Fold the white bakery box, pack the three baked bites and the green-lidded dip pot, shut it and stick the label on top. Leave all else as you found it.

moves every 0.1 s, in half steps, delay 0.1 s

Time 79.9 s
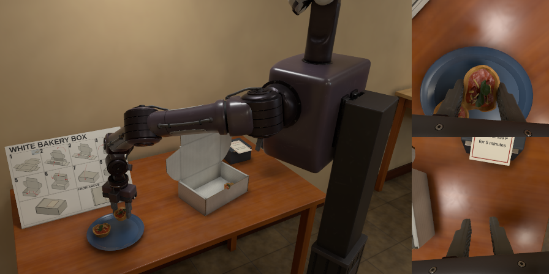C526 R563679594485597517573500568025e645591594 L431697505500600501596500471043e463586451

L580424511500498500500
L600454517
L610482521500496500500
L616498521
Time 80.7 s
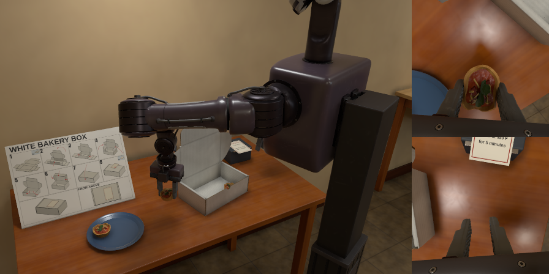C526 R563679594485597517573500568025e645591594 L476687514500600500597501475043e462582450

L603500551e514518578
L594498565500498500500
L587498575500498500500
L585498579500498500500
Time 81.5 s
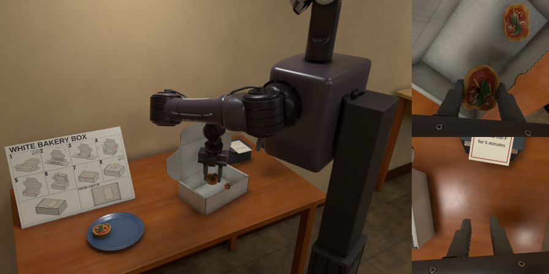C526 R563679594485597516573500568025e645591594 L515689546500600500598500479043e478591489

L519588526
L500588506
L497566497
L499544496
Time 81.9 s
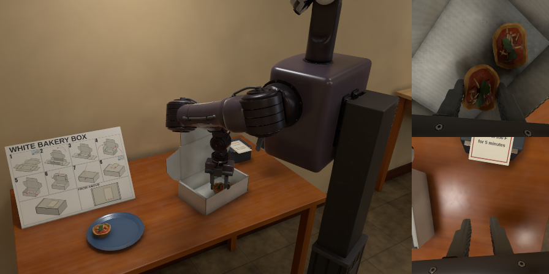C526 R563679594485597517573500568025e644591595 L518707550501600500598499480043e486601493

L499532496501500501517
L500518497
hold
L500500497
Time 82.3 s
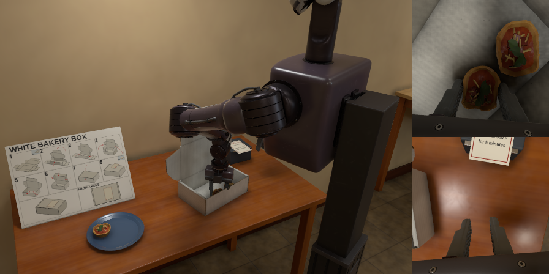C526 R563679594485597516573500568025e645591594 L517711550500600501598500480060e487603493

hold
hold
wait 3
L499496496
hold
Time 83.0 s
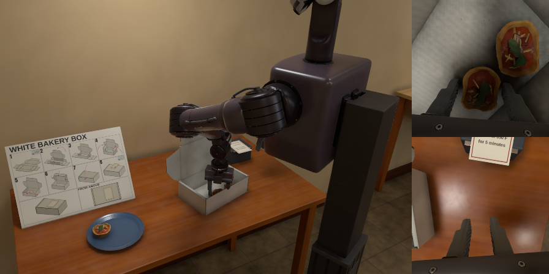C526 R563679594485597516573500568025e644591595 L517711550500600501598500480060e487603493

hold
hold
L500446497
L499396496500500500514e469442497
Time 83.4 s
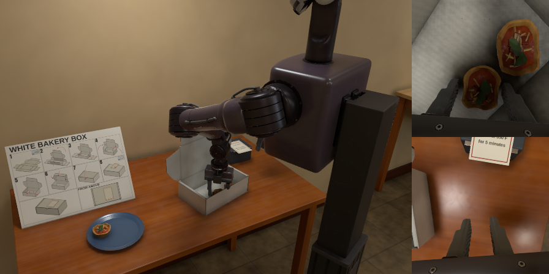C526 R563679594485597516573500568025e644591595 L517707549500600501598500480060e486601492

L485386487500496500500
L471402473500490500500
L448438455501472501500
L429476441503456503500
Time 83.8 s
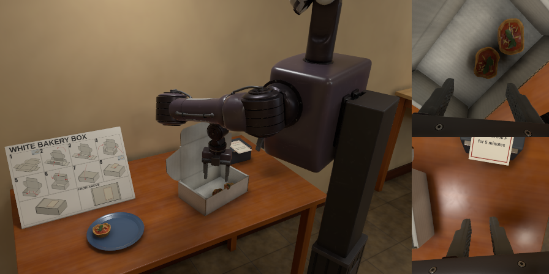C526 R563679594485597516573500568025e644591595 L511687545499600502599501490074e476590485

L413494431503448503500
L408498425503446503500e456492409
L406498424503448503500e463488408
L405498425503448503500e472490408
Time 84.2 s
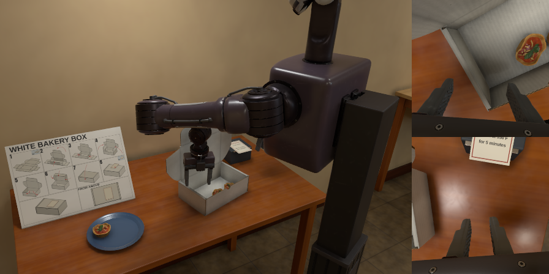C526 R563679594485597516573500568025e645591594 L491686529496600503596503529074e466589464

L405498434503448503500
L405498439503450503500
L398498443503450503500
L392498449504448504500
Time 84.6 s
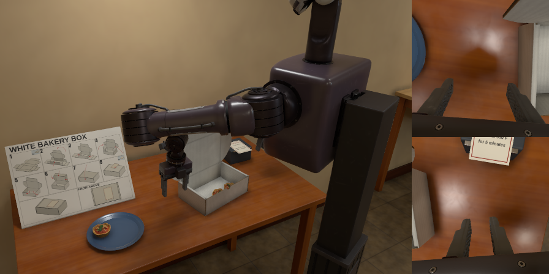C526 R563679594485597517573500568025e645591594 L469686515493600503577503564074e463588446

L390498453504448504500e499492453
L390498450503448503500e501492463
L390498450503448503500e502496470
L392498452504448504500e502498479
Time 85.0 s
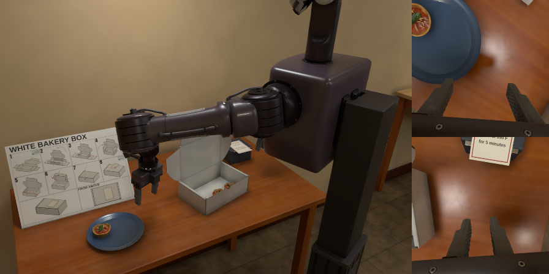C526 R563679594485597517573500568025e645591594 L445686505490599502545503589074e463586436

L392498452504448504500e500498492
L393498453504448504500
L404500456503450503500
L423512464503454503500
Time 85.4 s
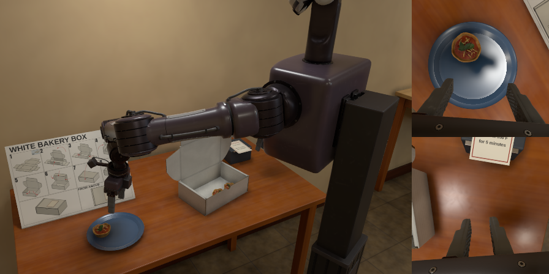C526 R563679594485597517573500568025e645591594 L422686495487599500507501600074e463587435

L449552477503472503500
L472582485500490503500
L489560491
L499520499
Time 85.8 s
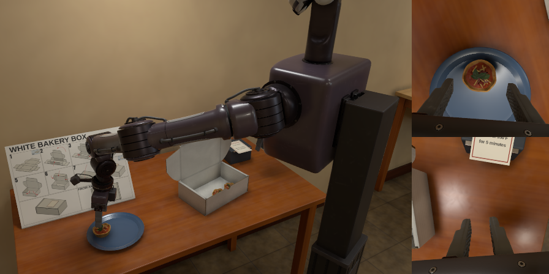C526 R563679594485597517573500568025e645591594 L413699491486599499494500600074e464594441

hold
hold
hold
hold
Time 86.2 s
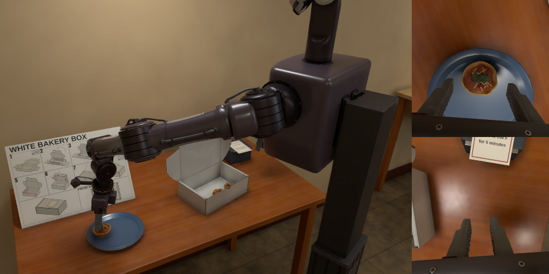C526 R563679594485597517573500568025e645591594 L414699491485599499494500600074e464594441

hold
L503498500
hold
hold
hold
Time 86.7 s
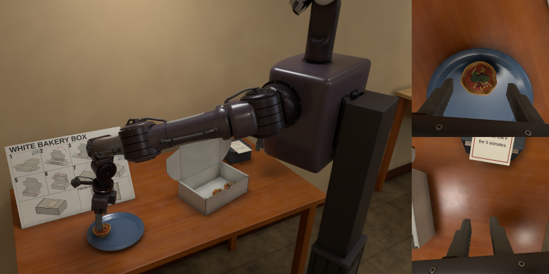C526 R563679594485597517573500568025e645591594 L414699491485599499494500600074e464594441

L499524496500490500500
L494548494500482500500
L499550496500488500500
L500538497e507518530
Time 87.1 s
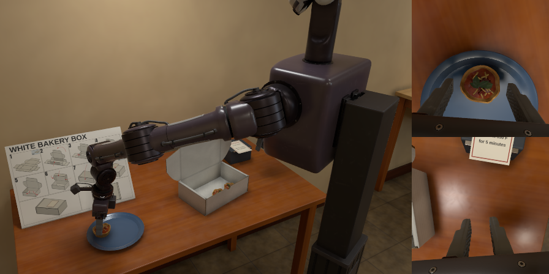C526 R563679594485597517573500568025e645591594 L413707491486599498486500599074e466599445

L503528497
L501520499
hold
hold
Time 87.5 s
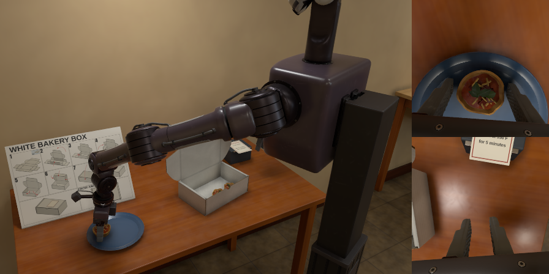C526 R563679594485597517573500568025e645591594 L413712491486599498486500599074e466601448

L501498499
L501498499500500500472
hold
L501498499
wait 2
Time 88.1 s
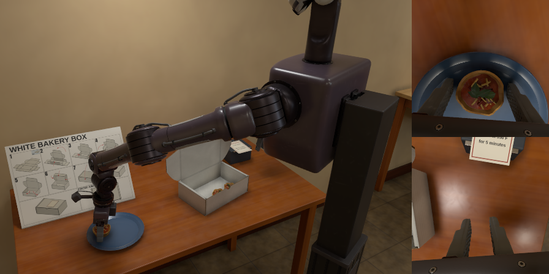C526 R563679594485597517573500568025e645591594 L412712491486599498486500599061e467601449

hold
L503498497500500500497
hold
L503496497
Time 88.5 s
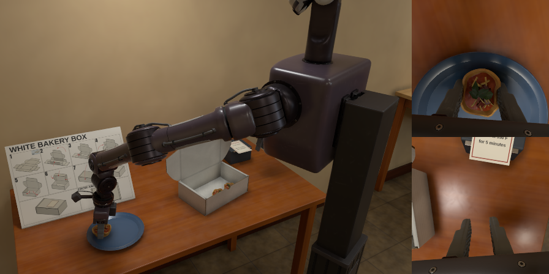C526 R563679594485597517573500568025e645591594 L413712491486599498486500599044e466601448

L501488499
L501476499
L501464499
L504468499
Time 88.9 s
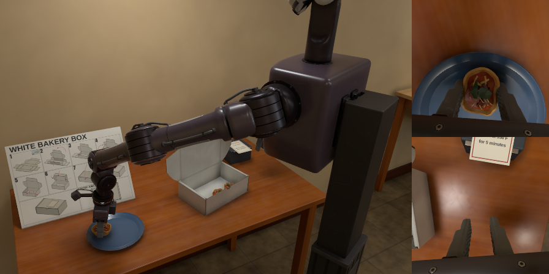C526 R563679594485597517573500568025e645591594 L412709491486599498486500599044e466598446

L503482497
hold
hold
hold
